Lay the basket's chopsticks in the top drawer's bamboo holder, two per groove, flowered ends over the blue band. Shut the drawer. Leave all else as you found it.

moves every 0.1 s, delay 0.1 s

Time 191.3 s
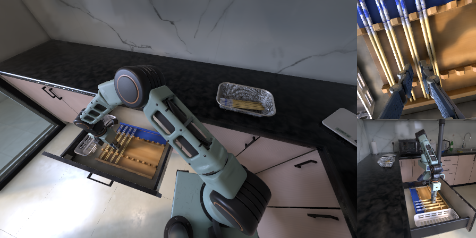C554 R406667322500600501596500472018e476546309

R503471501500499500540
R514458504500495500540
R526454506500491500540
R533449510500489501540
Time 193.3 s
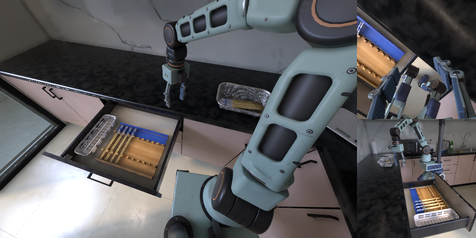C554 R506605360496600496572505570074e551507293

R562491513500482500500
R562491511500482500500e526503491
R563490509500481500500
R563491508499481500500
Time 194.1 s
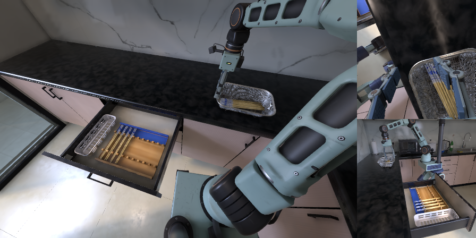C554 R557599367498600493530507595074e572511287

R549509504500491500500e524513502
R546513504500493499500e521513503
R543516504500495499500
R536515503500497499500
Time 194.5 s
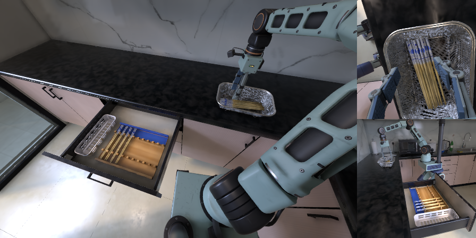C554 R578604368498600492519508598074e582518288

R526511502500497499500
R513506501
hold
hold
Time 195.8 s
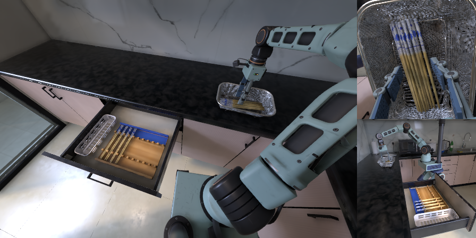C554 R585618370498599485517515597062e588526295

R499512499
R499509499
R500505499
R500501499500500500483
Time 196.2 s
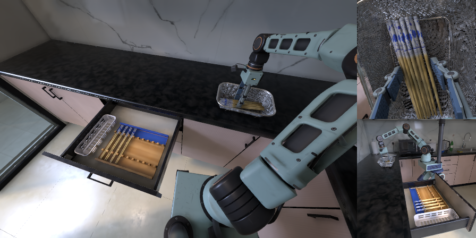C554 R585621369498599485517515597062e588527296

R500500500
R500499501
hold
hold
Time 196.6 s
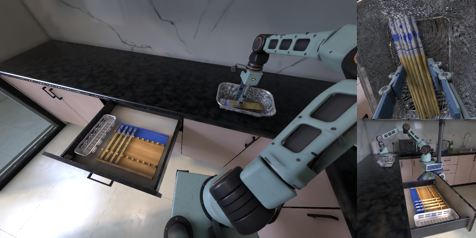C554 R585621369498599485517515597045e588527296

hold
R500498500500500500503
R500497500500500500460
R500498500500500500460
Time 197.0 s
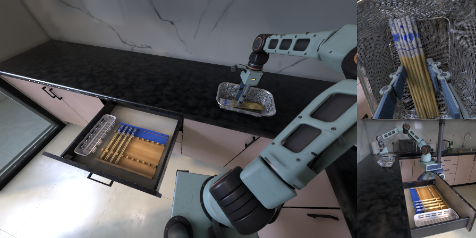C554 R585621369498599485517515597048e588527296

R500500500500500500460
R500500500500500500464
R500502500
hold
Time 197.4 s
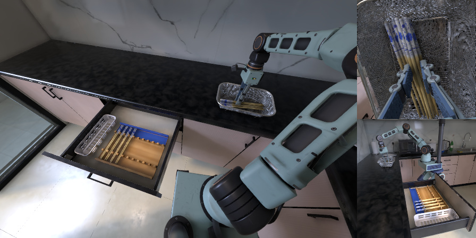C554 R585620369498599485516515597012e588527296

hold
hold
hold
hold
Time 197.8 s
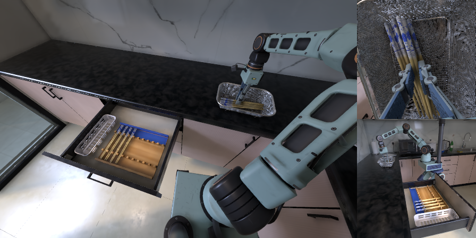C554 R585620370498599485516515597011e588527296

hold
hold
hold
hold
hold
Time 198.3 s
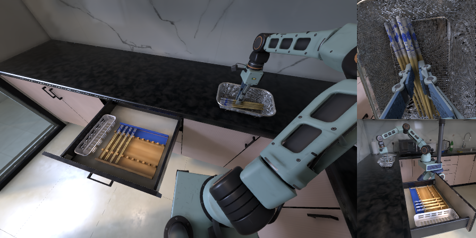C554 R585620370498599485516515597011e588527296

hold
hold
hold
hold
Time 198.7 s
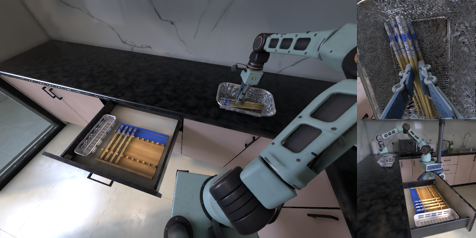C554 R585620370498599485517515597011e588527296

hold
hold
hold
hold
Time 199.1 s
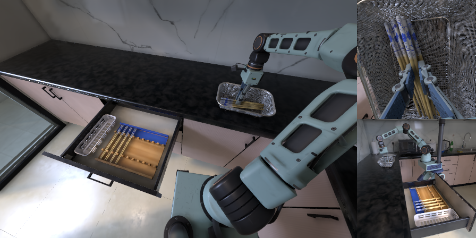C554 R585620370498599485516515597011e588527296

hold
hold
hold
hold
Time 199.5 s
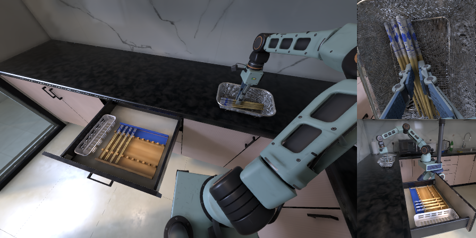C554 R585620370498599485517515597011e588527296

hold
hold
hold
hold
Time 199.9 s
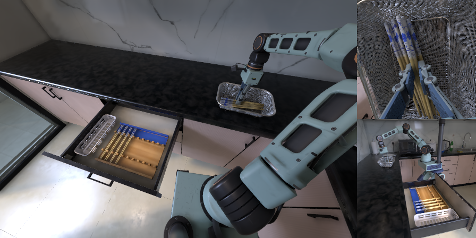C554 R585620370498599485516515597011e588527296

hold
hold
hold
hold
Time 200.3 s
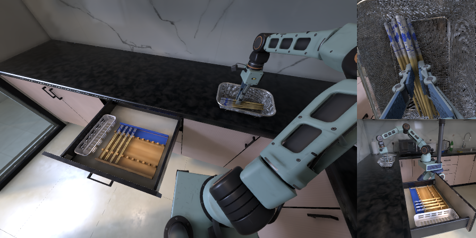C554 R585620370498599485516515597010e588527296

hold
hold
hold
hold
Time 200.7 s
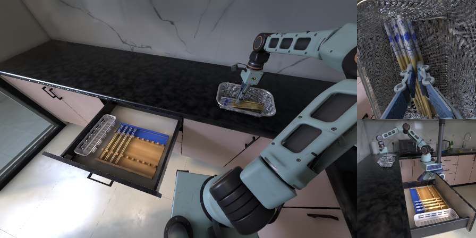C554 R585620370498599485517515597006e588527296

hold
R500498500
R500488501e500498497
R501476502e498495496
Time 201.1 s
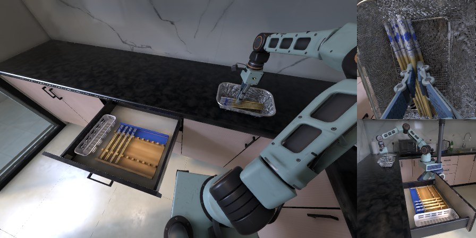C554 R585618370498599485517515597006e588526295

R503468504501500500500e495493496
R507465506e495494497
R517469511503500499500e498499500
R527475516505500499500
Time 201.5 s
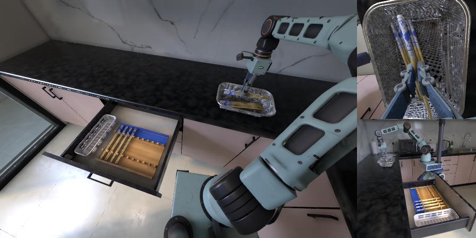C554 R589604373498599488517513598006e586524294

R536483520506500499500
R539489522507500498500
R532494519506500498500
R522496513505500499500
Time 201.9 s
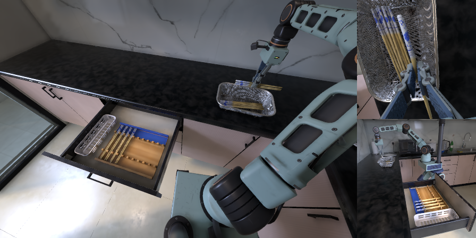C554 R603598381500600496517504598006e589528297

R512499506503500499500
hold
hold
hold
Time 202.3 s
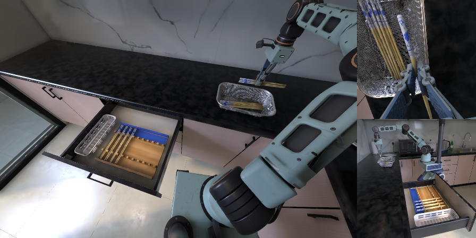C554 R607598382501600499517501599006e590529297

R485500501500504500500
R468500501500507500500
R452500502500511499500
R442500502500514500500e481485500
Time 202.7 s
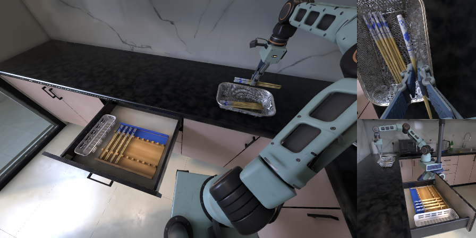C554 R595598383501600499527501596006e585525296

R435501502499515500500e479486503
R434501501499515500500e477487505
R433501501499516500500e475489506
R435501500500516500500e475491507
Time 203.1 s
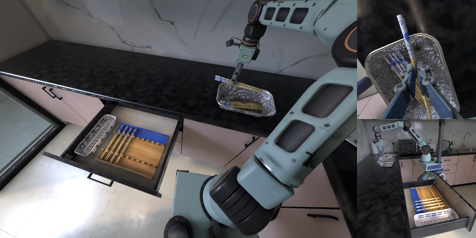C554 R566599384502600498548501588006e575519299

R435503498500515500500
R435504495500515500500
R435505492500516500500
R436506488499516500500
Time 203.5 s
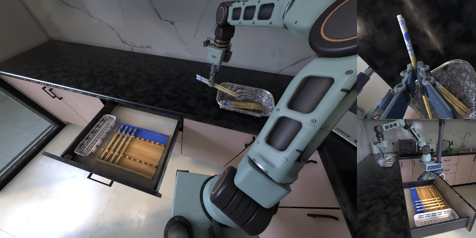C554 R538601382502600498567500574006e563515301

R438507484499516501500
R438509481500516501500e478495502
R440510477500515500500e478496501
R441512474499515500500e477496501
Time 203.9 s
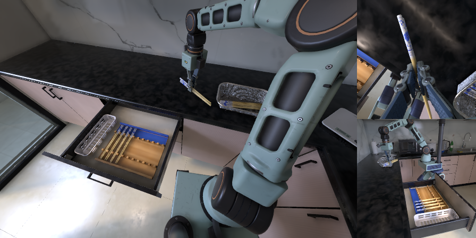C554 R511604374502600497582500557006e552513302

R442513471499515500500e476496500
R444514469499515500500e476496499
R445514467500515500500e476497500
R446514467500515500500
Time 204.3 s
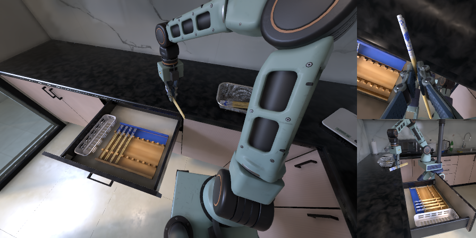C554 R486610361502600496593500537006e541511303

R445514467499515501500
R445515468499514501500
R446517468500514500500
R446520468500515500500
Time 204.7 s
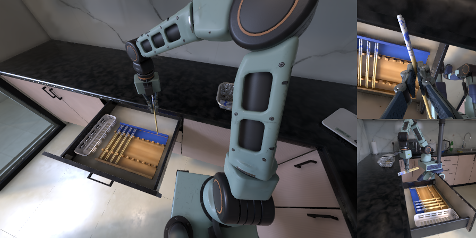C554 R462617347501600496599500516006e528513305

R448525470500516500500
R450531473499516500500
R454539477499516501500e465522513
R461548481500515501500e466525514
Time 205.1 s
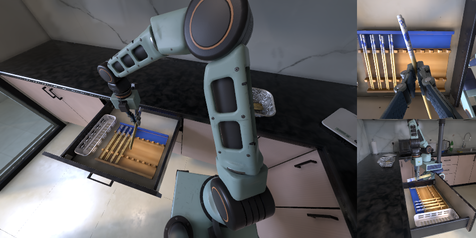C554 R440631336501600495600499492006e511520309

R471554488500514501500
R478557493500513501500
R485551497501510501500
R490542498501507501500
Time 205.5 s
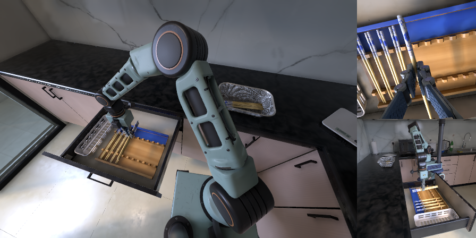C554 R430654331500600494597499474006e497532314

R495534499
R498528499
R500521500
R500515499500500500512e497509505
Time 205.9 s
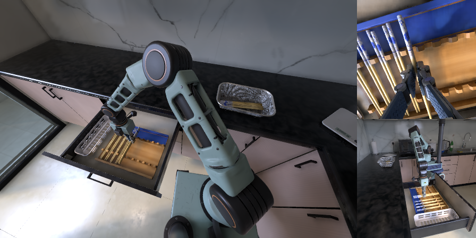C554 R428668331499600495596500471006e492539317

R500507500
hold
R500500500
hold
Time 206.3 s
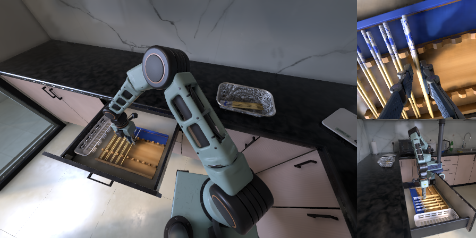C554 R428669331499600495596500471018e492541318

hold
hold
hold
hold
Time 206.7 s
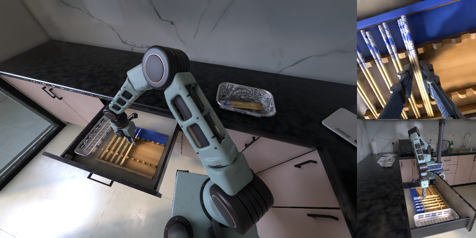C554 R428669331499600495596500471018e492541318

R500498500503500499504
R500496499505500499500
R500497499504500499500
hold
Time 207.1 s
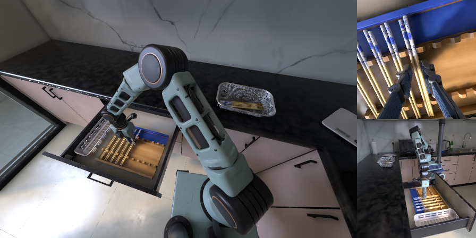C554 R428668331500600499596500471022e490538315

hold
R500500500500500500478
hold
R500500500
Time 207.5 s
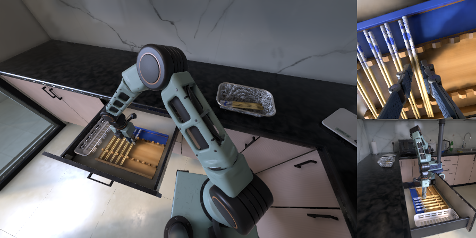C554 R428668331500600500596500471012e490538315

hold
hold
hold
R500499500
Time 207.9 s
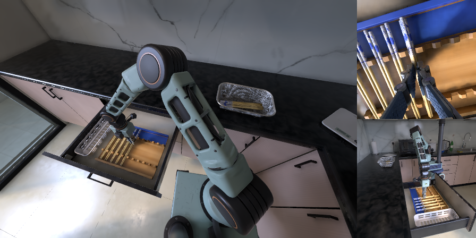C554 R428668331500600500596500471006e490538315

R500493500
R500486500
R500483500
R500486500
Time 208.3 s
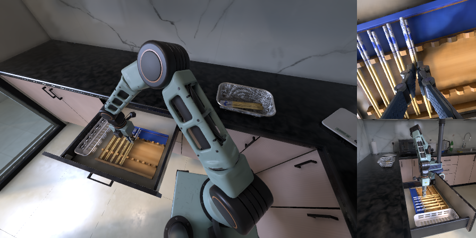C554 R428663331500600500596500471006e492535313

R500491500
hold
hold
hold
R514500497
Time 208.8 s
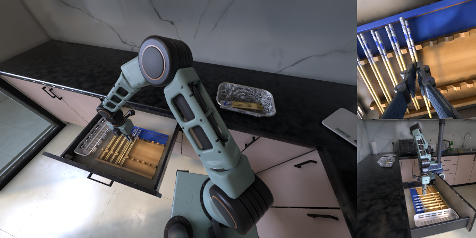C554 R428661331500600500596500471006e492534313

R526502494
R524509494
R514519496
R505520498
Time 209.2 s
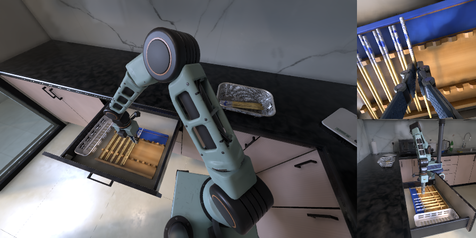C554 R436664329500600500596500471006e495532313

R502515499500499500512e496509505
R500508500e499505504
R500503500500500500500e500502502
hold
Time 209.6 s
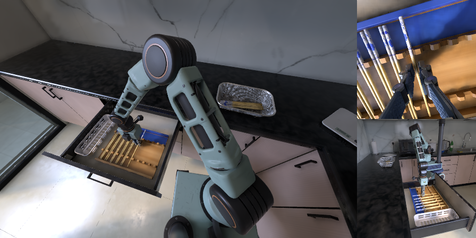C554 R437669328500600500596500472018e494534314

hold
hold
R500488500
R500477502501500500488
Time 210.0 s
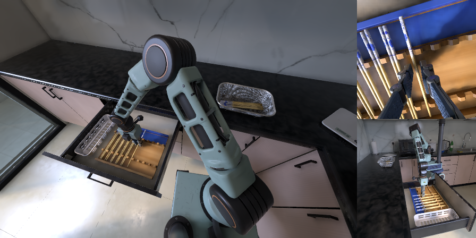C554 R437667328500600500596500472018e495533313

R503475512504500499500
R506483524507500498500
R509493537511500496500
R511499546514500495500
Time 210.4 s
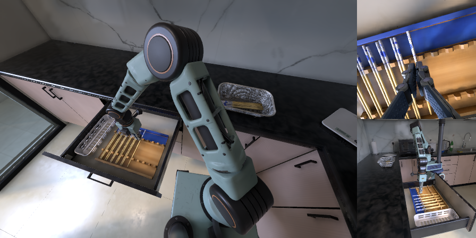C554 R440660338503599510596500472002e496528310

R511503545514500496500e489504495
R510506539513500497500e489506498
R506513524508500498500
R502517508504500499500
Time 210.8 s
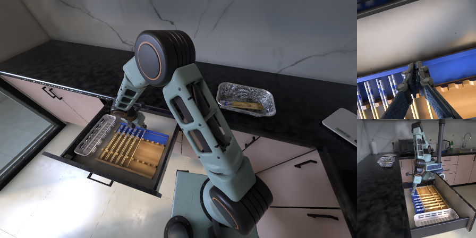C554 R444663354508596526596500471002e491531309

R499513497
R498505493
R498501494
R500499498
